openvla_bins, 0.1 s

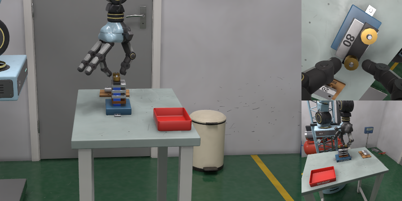R -126 -111 1823, -1 96 27, -84 14 -52, 34, tips 0 -30 176, 30 125 157, 0 28 178, -30 125 157. Camera 533, 1 -96 -27

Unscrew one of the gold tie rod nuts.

128 128 127 128 127 128 38 128 130 128 128 128 128 128 125 128 128 128 128
